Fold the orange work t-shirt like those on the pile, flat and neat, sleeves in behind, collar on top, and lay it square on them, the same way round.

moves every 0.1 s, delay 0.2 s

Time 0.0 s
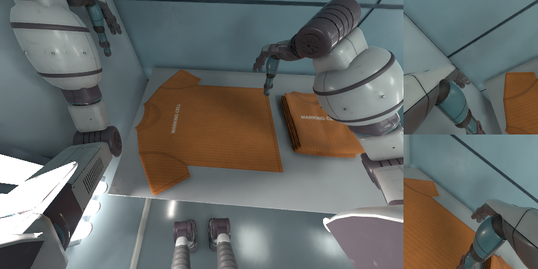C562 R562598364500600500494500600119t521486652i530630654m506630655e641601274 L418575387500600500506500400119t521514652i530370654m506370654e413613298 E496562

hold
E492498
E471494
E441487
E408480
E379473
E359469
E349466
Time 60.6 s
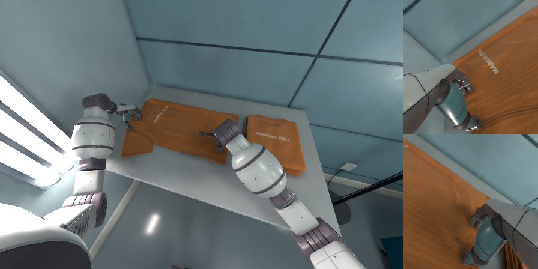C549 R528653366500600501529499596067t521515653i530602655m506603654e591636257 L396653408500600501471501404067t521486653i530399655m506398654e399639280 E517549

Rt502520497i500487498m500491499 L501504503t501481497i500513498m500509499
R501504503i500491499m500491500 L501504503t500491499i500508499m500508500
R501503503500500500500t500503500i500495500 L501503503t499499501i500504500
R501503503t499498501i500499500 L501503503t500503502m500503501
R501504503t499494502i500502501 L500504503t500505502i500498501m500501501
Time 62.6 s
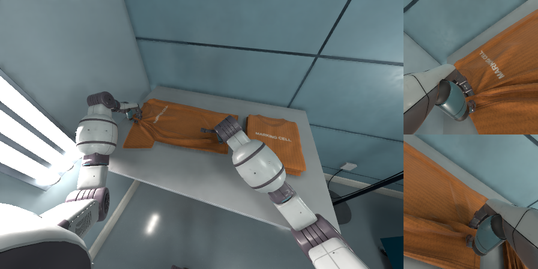C549 R530654371500600502529498596005t523550649i530573652m506578652e591635259 L398654414501600502471502404005t523449649i530425652m506422652e400638284 E517549

Rt500504499 L500503501t500495499i500505500m500503500
Rt499501500i500497500 Lt500497500i500503500
Rm500499501
Rt500507498i499494499m500497500 Lt500491497i500507498m500504499
Rt500509497i499493498m500496499 Lt500490497
Rt500510497i500492498 Li500508498m500504499
Rm500497499
Lt500489496m500505499
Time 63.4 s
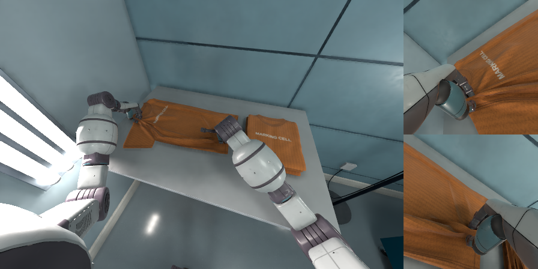C549 R530654372500600502529498596002t523551650i530572653m506574652e591635259 L398654414501600502471503404003t523449650i530427653m506425653e400638284 E517549

Rt500511496i499491497m500496499 Li499509497
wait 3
Lt500488496
hold
R501502501 L500502501
R501498501499500500500 L500498501499500500500i500510497m501505499
R501493502498500500500 L500493503498500501500
R501487503i500490497 L500487504498500501500
R501482505499500500500 L501482505t500487495i500511497m500505498
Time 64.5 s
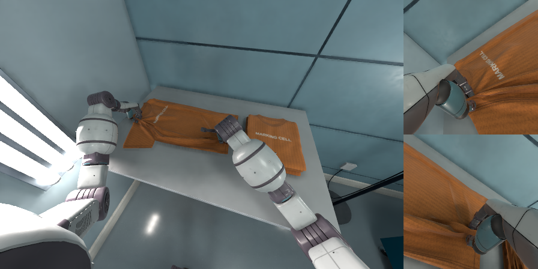C549 R530653371500600501529499596001t523551650i529573653m505572652e591635260 L398653414501600501471502404003t523449651i529426653m506426653e400637285 E517549

R502481506499500500500t501512496 L502481505
R502482507m501497499 L502481507499501500500
R502483508 L502483508t500486495i500511496m500505498
R503482510 L502483510
R504483511i500489496m500496499e502489513 L503484510
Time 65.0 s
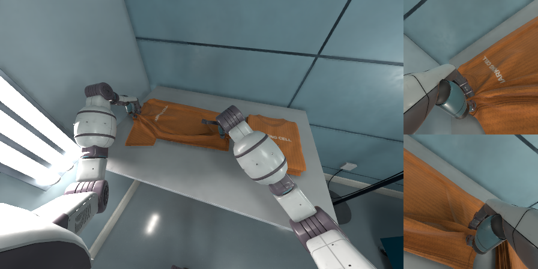C549 R531643375500600500529500596001t523551650i529572654m506572653e590631266 L399643417500600499470499404002t523450651i530427654m506427653e399632291 E517549

R504484512 L504484512
R504484514 L504484513
R505485515t501513496 L504485515
R505485517 L505486516
R505488516e505485515 L505487516e507491517
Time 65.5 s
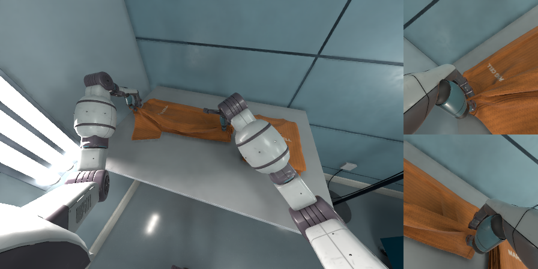C549 R533634382500600499529501596001t523551651i529572654m506572653e590625273 L401634424500600499470499404002t523450651i530427654m506427653e399627299 E517549

R504489515t501513495i500488496m500495498e513479515 L505488515
R505492512e511483511 L504491512
R503494509e504490507 L503494509
R501498504 L501498504
hold
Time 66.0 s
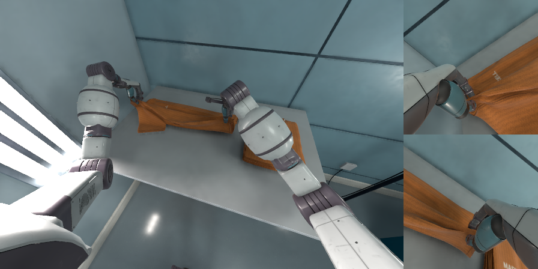C549 R536629389500600499529501596001t523551651i530573654m506571653e593617279 L403629431500600499470499405002t524450651i530427654m506427653e402622307 E517549

hold
hold
hold
hold
hold
hold
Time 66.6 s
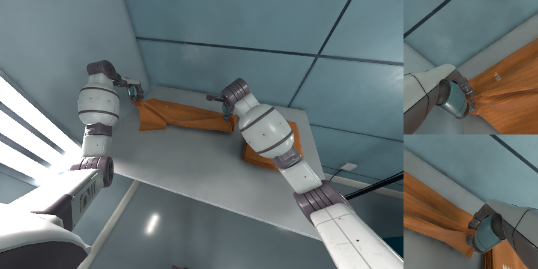C549 R536628390500600500529500596001t523551651i530573654m506571653e593617280 L403628431500600499470499404002t524450651i530427654m506427653e402622307 E517549

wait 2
R501498502 L501498502
R502496505 L501495505
R503492508 L502492508
R504490510 L502490510501499500500
R505487512 L503486513
R506485514 L504484515
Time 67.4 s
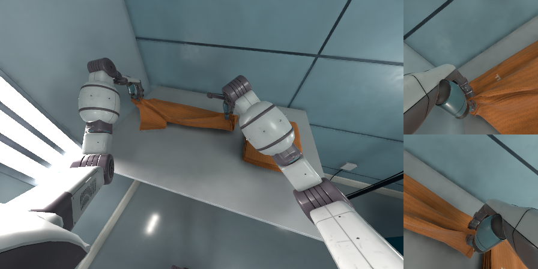C549 R537625393500600500529500596001t523551651i530573654m506571653e592615282 L404625435500600500471500404002t523450651i530427654m506427653e403619310 E517549

R507482517 L504483516
R507483517 L504483517
R507483517 L504483517
R507483517501500500500 L504483517
R507483518 L505483517
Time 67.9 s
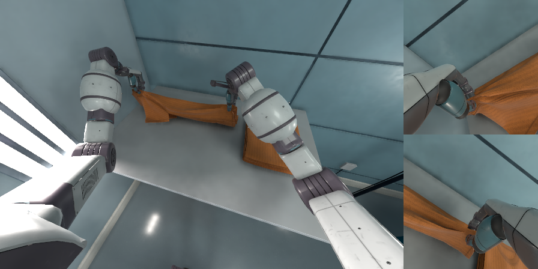C549 R540617401500600499529501596001t523551651i530573654m506571653e591608288 L406617443500600500471500404002t523450651i530427654m506427653e405610318 E517549

R506484518 L505483518
R506484518 L505483518
R506484517e499483512 L505484518
R506483518 L505484518
R507484518 L504484518
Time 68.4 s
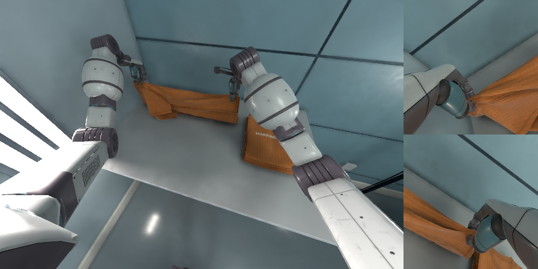C549 R544607412500600499529501596001t523551651i530573654m506571653e589600295 L409607454500600499471500404002t523450651i530427654m506427653e408600327 E517549

R507484518 L505484518
R507484518 L505485518
R506484518 L505485519
R505486518 L504485518
R505488516 L504487515
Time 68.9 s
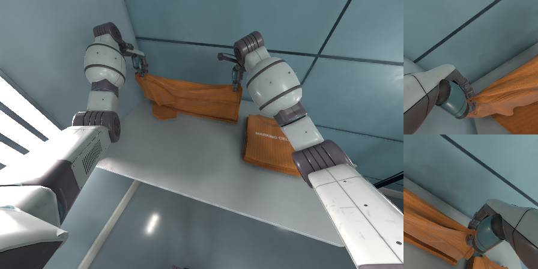C549 R547599422500600499529501596001t523551651i530573654m506571653e586590301 L411599464500600499471499404002t524450651i530427654m506427653e412587336 E517549

R505489512 L504490512
R503492508 L503493509
R502495506 L502494506
R501497503 L501497503
hold
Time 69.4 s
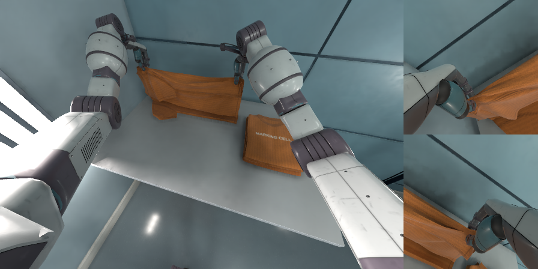C549 R549595427500600499529501596001t523551651i530573654m506571653e584584305 L413594469500600500471500404002t523450651i530427654m506427653e415578340 E517549

hold
hold
hold
hold
hold
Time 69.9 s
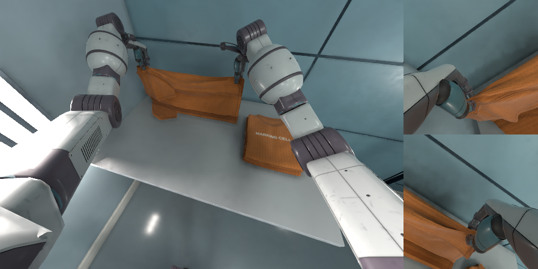C549 R549594427500600500529500596001t523551651i530573654m506571653e584584305 L413594469500600500471500404002t523450651i530427654m506427653e415578340 E517549

hold
hold
hold
hold
hold
hold
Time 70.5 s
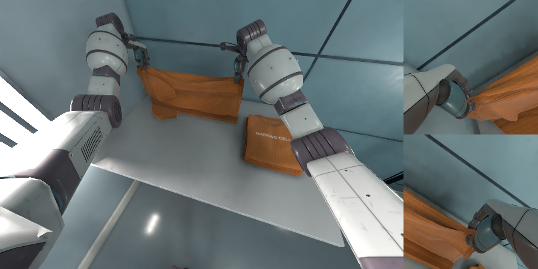C549 R549594427500600500529500596001t523551651i530573654m506571653e584584305 L413594469500600500471500404002t523450651i530427654m506427653e415578340 E517549

hold
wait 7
R501499502 L500499503
R502498505 L501497505
R504496508 L501496507
R505496509 L501496509
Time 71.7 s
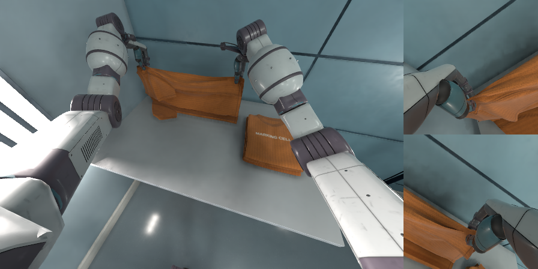C549 R549594428500600500529500596001t523551651i530573654m506571653e584583305 L413594470500600500471500404002t523450651i530427654m506427653e416576341 E517549

R505495509 L502495510
R504495509 L502495510
R504495509 L501495510
R504495509 L501494510
R503496508 L501495508
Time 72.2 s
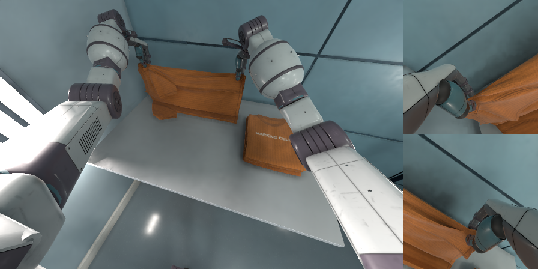C549 R552592433500600500529501596001t523551651i530573654m506571653e582579308 L414592475500600500471500404002t524450651i530427654m506427653e418566344 E517549

R502497506 L501497506
R502499503 L500498503
hold
hold
hold
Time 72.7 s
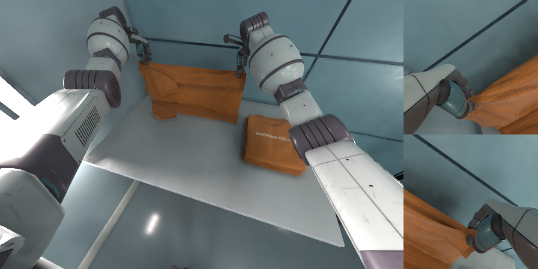C549 R553590436500600500529500596001t523551651i530573654m506571653e580576309 L414590478500600500471500404002t524450651i530427654m506427653e420560345 E517549

hold
hold
hold
hold
hold
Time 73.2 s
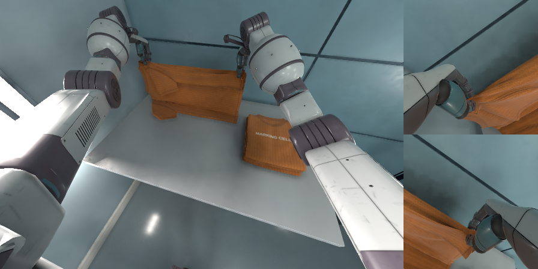C549 R553590436500600500529500596001t523551651i530573654m506571653e580576309 L414590478500600500471500404002t524450651i530427654m506427653e420561345 E517549

hold
hold
hold
hold
hold
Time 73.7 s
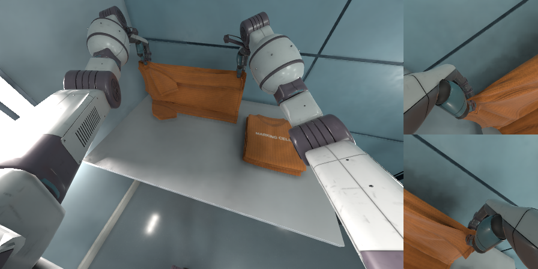C549 R553590436500600500529500596001t523551651i530573654m506571653e580576309 L414590478500600500471500404002t524450651i530427654m506427653e420561345 E517549

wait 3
R500502499 L500502500
R500504499 L500505500
R500507498 L499507499
R499508498501499499500 L499509498
R499510497e506507496 L499511497
R499512495500500500500e505507495 L499512496
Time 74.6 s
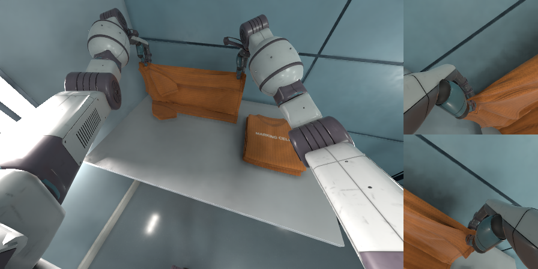C549 R553593435500600500529500596001t523551651i530573654m506571653e581579308 L414593478500600500471500404002t524450651i530427654m506427653e419563345 E517549

R499514494e504510495 L498513495
R497515492 L497515493
R497516490 L496518490500500500500
R497514488 L496515489
R496516485 L495515485
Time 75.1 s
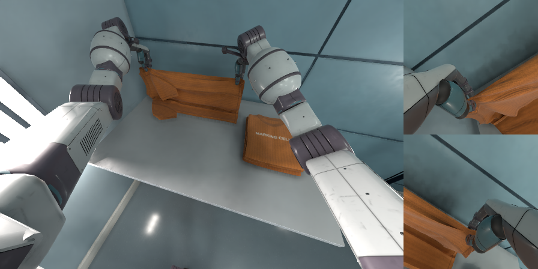C549 R551600431500600501529499596001t523551651i530573654m506571653e584585305 L413600474500600500471500404002t524450651i530427654m506427653e417573342 E517549

R495516483 L495515483
R495515483 L495516482
R495515483 L495516483
R496517484 L495517484
R496517484 L495517484
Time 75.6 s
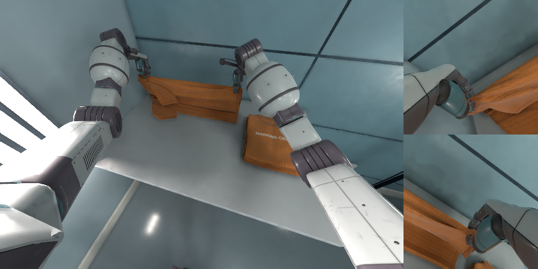C549 R549610422500600501529499596001t523551651i530573654m506571653e587594299 L410610465500600501471501404002t524450651i530427654m506427653e413589335 E517549

R496517484 L495517484
R495517484 L495516484
R495516485 L495516484
R495516484 L494516484
R495517484e506512488 L495517484
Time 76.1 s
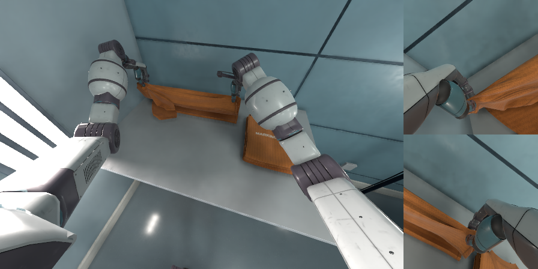C549 R546619414500600501529499596001t523551651i530573654m506571653e589603293 L408619456500600501471501404002t524450651i530427654m506427653e409601327 E517549

R496517484 L495517484
R496516484 L495516484
R496517483 L495516484e497517486
R495515484 L495516484
R495515484 L494515484
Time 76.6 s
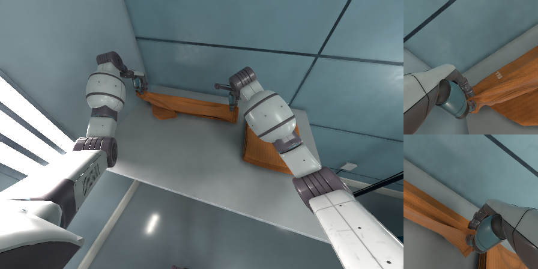C549 R544627406500600501529499596001t523551651i530573654m506571653e592611286 L405627448500600501471501404002t524450651i530427654m506427653e406611319 E517549

R495515483 L494515483
R495516482 L494515482
R495515482 L495514482
R495514482 L495514483
R495513482 L494514482
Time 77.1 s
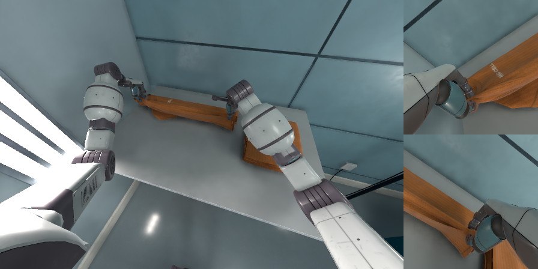C549 R541635396500600501529499596001t523551651i530573654m506571653e593618279 L402635439500600501471501404002t524450651i530427654m506427653e403619310 E517549

R495514482e505509487 L494514482
R495514482 L494513482
R494513482 L494513482
R494513482 L494512481
R495512482 L495512482
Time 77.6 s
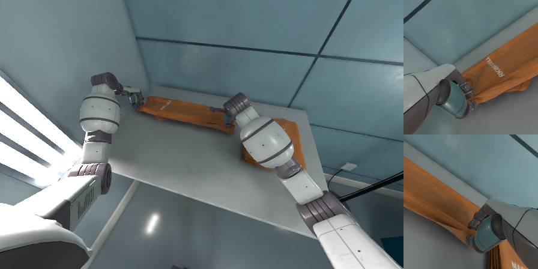C549 R538642387500600501529499596001t523551651i530573654m506571653e595624272 L399642429500600501471501404002t524450651i530427654m506427653e400626300 E517549

R496510483 L495510484
R496509484 L495509485
R496507487 L495508487
R496506488 L496507488e500507489
R497506490 L497505490
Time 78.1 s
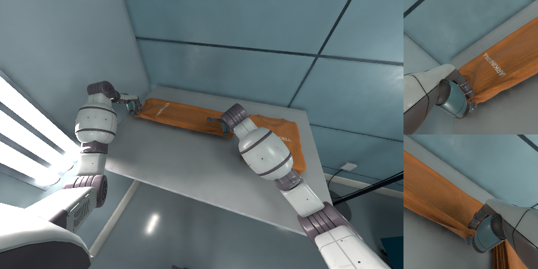C549 R536648378500600501529499596001t523551651i530573654m506571653e596628265 L397648421500600501471501404002t524450651i530427654m506427653e397631291 E517549

R498505492 L498505492
R498503494 L498503494
R499503495 L498503495
hold
hold
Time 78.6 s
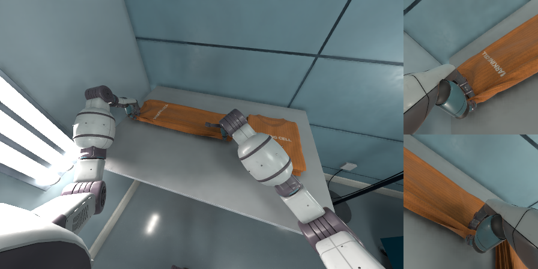C549 R535650374500600501529499596001t523551651i530573654m506571653e596630262 L395650417500600500471501404002t524450651i530427654m506427653e397634287 E517549

R500499500
L500500500
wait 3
R501498501e503497503 L501498501
R501495503 L501495503500500501500
R501491506 L502491505
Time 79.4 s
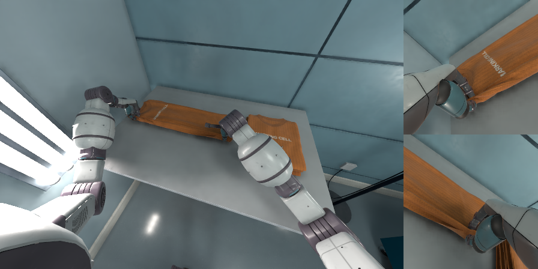C549 R535650374500600501529499596001t523551651i530573654m506571653e596630262 L396650417500600500471500404002t524450651i530427654m506427653e397634287 E517549

R501488508 L503488507
R502484509 L504485509500501500500
R503482511 L504482511
R503480512 L504480512
R503479513 L504480513
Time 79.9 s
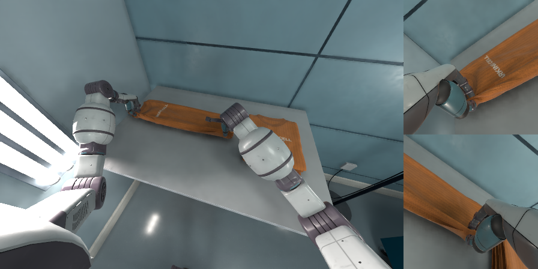C549 R535643378500600501529499596001t523551651i530573654m506571653e596627267 L397643421499600500470500404002t524450651i530427654m506427653e397630293 E517549

R504479513 L504479514
R505479514e500486515 L504479514
R505479514e501485515 L504479513
R504479513 L504479513
R504479512 L504479513
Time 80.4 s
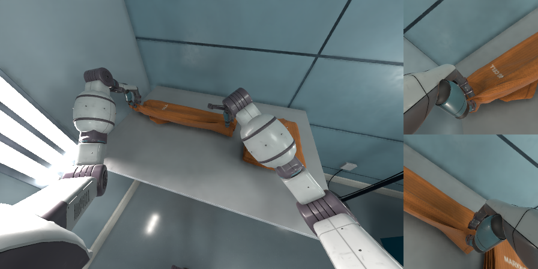C549 R538630386500600500529500596001t523551651i530573654m506571653e595620275 L400630429499600500470500404002t524450651i530427654m506428653e398623302 E517549

R504477512 L504478512
R504477512 L504478512
R504478512 L504478512e506487517
R504478512 L503478512
R503478512e500484514 L504478512
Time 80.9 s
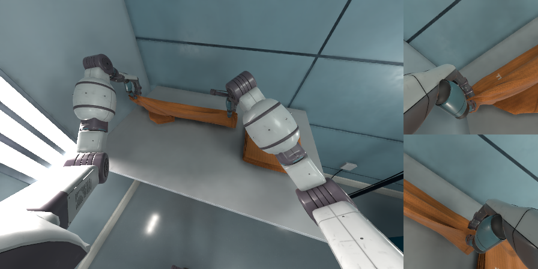C549 R540620392500600500529500596001t523551651i530573654m506571653e594614282 L402620435499600500470500404002t524450651i530427654m506428653e399616311 E517549

R503478512e506477514 L503478511
R504478511500500500500e511473514 L504477511
R504478510e508477513 L504478511
R504480509e501484511 L503480510
R503482508e498488508 L502483508
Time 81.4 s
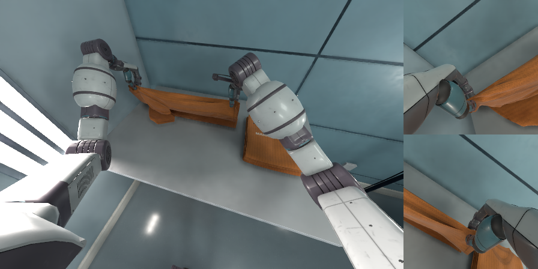C549 R541608398500600500529500596001t523551651i530573654m506571653e597602290 L404608441499600500470500404002t524450651i530427654m506428653e401608319 E517549

R502485507e498490507 L502486506
R501491504 L502490504
R501493503 L501493503
R500495502 L500495502
L500498501
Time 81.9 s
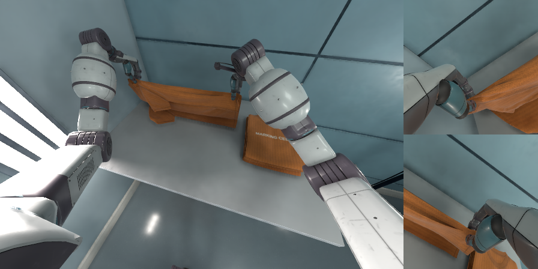C549 R542601402500600500529500596001t523551651i530573654m506571653e596598293 L405601444499600500470500404002t524450651i530427654m506428653e402603323 E517549

hold
hold
hold
hold
hold
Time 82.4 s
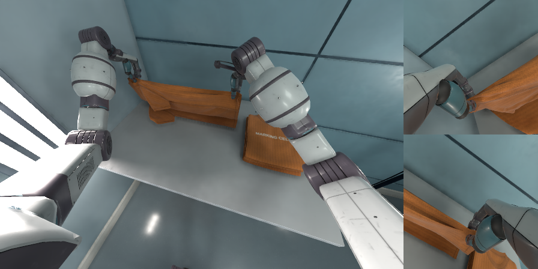C549 R542601402500600500529500596001t523551651i530573654m506571653e596598293 L405601444499600500470500404002t524450651i530427654m506428653e402603323 E517549

hold
hold
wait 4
R501496502 L500497502
R502493504 L501493505
R504488508e505483507 L502488508500499499500
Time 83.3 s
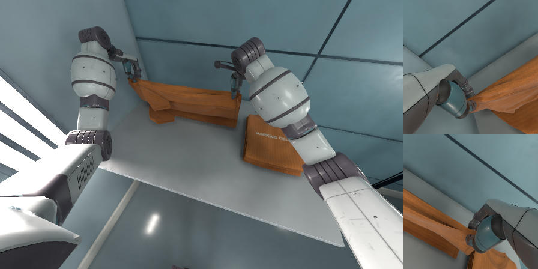C549 R542600402500600500529500596001t523551651i530573654m506571653e596597293 L405601444499600500470500404002t524450651i530427654m506428653e403602323 E517549

R505486512e510475509 L502485511
R506484514e506476510 L503483514
R506486514499501501500 L503485515
R505486515 L504486516500500500500
R505486516500500500500 L503488516
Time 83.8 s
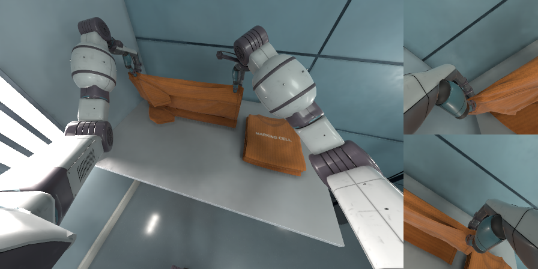C549 R545594408500600499529501596001t523551651i530573654m506571653e597588298 L406593451500600500471500404002t524450651i530427654m506428653e405594329 E517549

R506489517 L504489516
R506490517 L505490517
R506491518501500500500 L506490518
R506491518 L505492518
R505494514 L504494514
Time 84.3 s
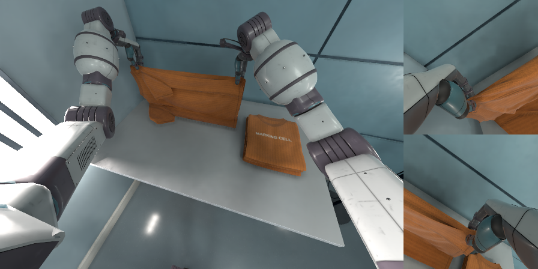C549 R548588417500600499529501596001t523551651i530573654m506571653e594581302 L409587460501600499471500404002t524450651i530427654m506428653e409583336 E517549

R503497510 L502496510
L501498505
hold
hold
hold
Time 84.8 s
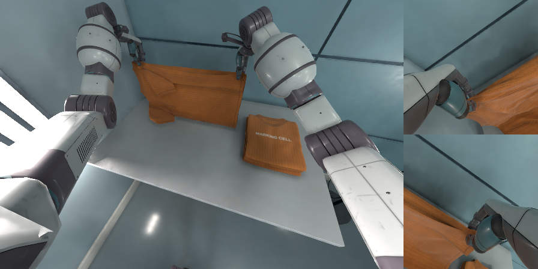C549 R549586422500600499529501596001t523551651i530573654m506571653e592578304 L410586464500600500471500404002t524450651i530427654m506428653e412577339 E517549

hold
hold
hold
hold
hold
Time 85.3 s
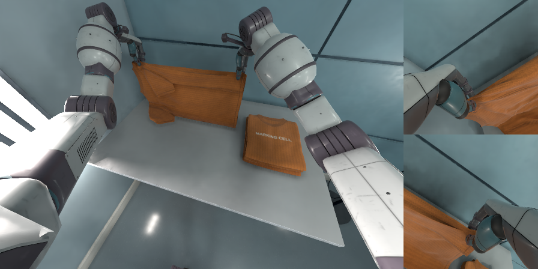C549 R549586422500600500529500596001t523551651i530573654m506571653e592578304 L410586464500600500471500404002t524450651i530427654m506428653e411578339 E517549

hold
hold
hold
hold
hold
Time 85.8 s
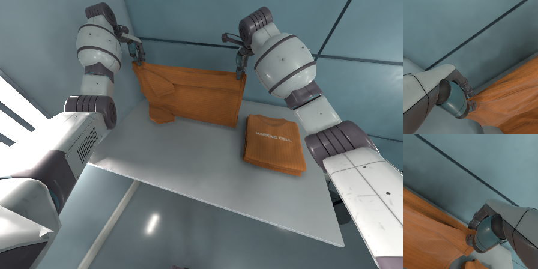C549 R549586422500600500529500596001t523551651i530573654m506571653e592578304 L410586464500600500471500404002t524450651i530427654m506428653e411578339 E517549

hold
hold
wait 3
R500501500 L500501499
R500503499 L500504499
R499506497 L500506498
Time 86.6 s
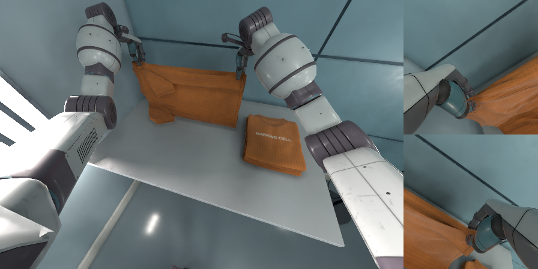C549 R549586422500600500529500596001t523551651i530573654m506571653e592578304 L410586464500600500471500404002t524450651i530427654m506428653e411578339 E517549

R499508497 L499508497
R498510496 L499510496
R497511495 L499511495
R497513494e505508494 L498512494
R498514493 L498515492
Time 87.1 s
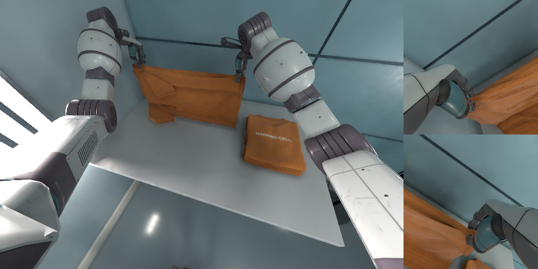C549 R548591420500600500529500596001t523551651i530573654m506571653e592582303 L410590463500600500471500404002t524450651i530427654m506428653e411582337 E517549

R498515491 L498516491
R497517490 L497517490
R496519489 L496517489
R496518487 L496518487
R496518486500500500500 L495519486
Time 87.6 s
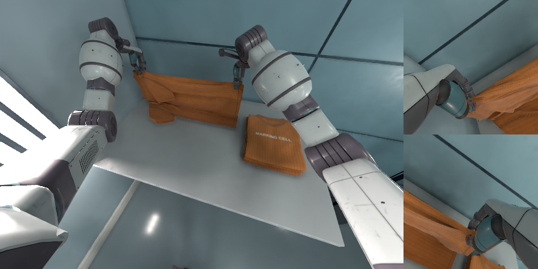C549 R547598416500600500529500596001t523551651i530573654m506571653e595588299 L409598458500600500471500404002t524450651i530427654m506428653e408592332 E517549

R496517486 L495518486
R496518486 L495517486
R496517486 L495517486
R495517485e506511490 L496517485
R495517485 L496517485
